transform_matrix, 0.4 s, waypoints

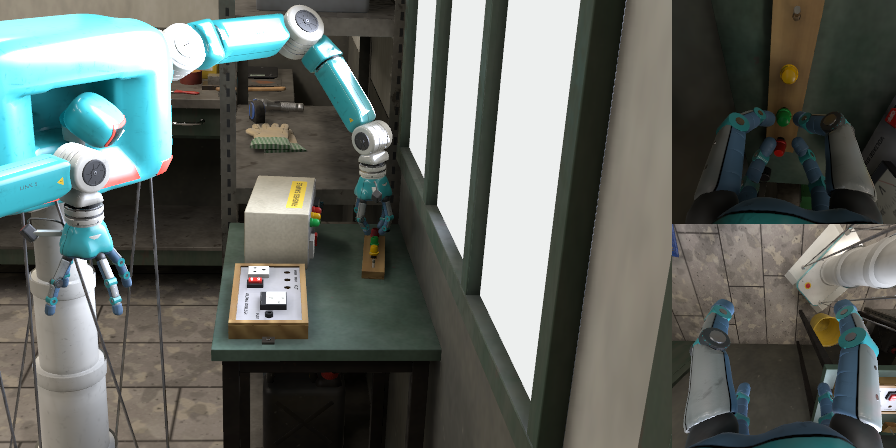R 320 -152 178, 0 0 -100, 0 100 0, 126, tips 0 -73 123, 72 0 123, 0 72 123, -72 0 123. L 285 638 70, 4 5 -100, -2 -100 -5, 31, tips 0 22 123, 22 0 123, 0 -22 123, -22 0 123. Base. Camera 1472 -914 815, -60 72 -35, 76 65 3
right matrix: -1.000 0.000 -0.001 0.320 0.000 1.000 0.000 -0.152 0.001 0.000 -1.000 0.178; gripper: 0.126; thumb: 0.000 -0.073 0.123; index: 0.072 0.000 0.123; middle: 0.000 0.072 0.123; ring: -0.072 0.000 0.123
left matrix: 0.999 -0.020 0.045 0.285 -0.022 -0.998 0.050 0.638 0.044 -0.051 -0.998 0.070; gripper: 0.031; thumb: 0.000 0.022 0.123; index: 0.022 0.000 0.123; middle: 0.000 -0.022 0.123; ring: -0.022 0.000 0.123
base: 0.000 0.000 0.000

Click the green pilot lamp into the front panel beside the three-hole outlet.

left matrix: 0.999 -0.020 0.050 0.287 -0.023 -0.998 0.056 0.640 0.049 -0.057 -0.997 0.043; gripper: 0.022; thumb: 0.000 0.014 0.123; index: 0.014 0.000 0.123; middle: 0.000 -0.014 0.123; ring: -0.014 0.000 0.123
